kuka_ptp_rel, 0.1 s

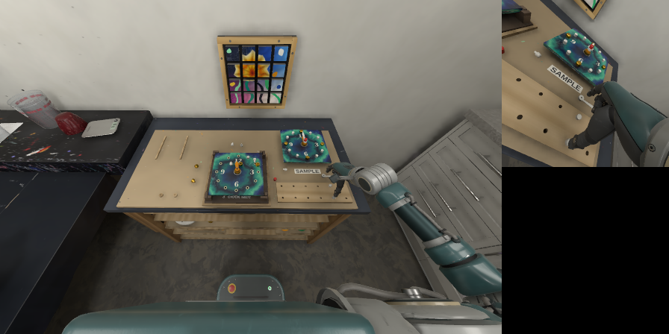R joints -3 60 -9 110 42 -55 26, 480 -338 860, 1 1 -100, 100 2 1, 68, tips 15 -10 123, 15 103 124, 6 44 74, -10 40 66, -22 39 59. Torso joints 743. Base. Head 0 54. Camera 125 -6 1455, 59 0 -81, 0 -100 0

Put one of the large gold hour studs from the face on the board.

PTP_REL {A1 2.30, A2 -0.33, A3 -2.00, A4 -0.06, A5 1.62, A6 -0.41, A7 -2.71}
GRIP(45.8)
SET_thumb({thumb_x -0.1, thumb_y 2.0, thumb_z -3.5})
SET_index({index_x 0.0, index_y -3.9, index_z -6.2})
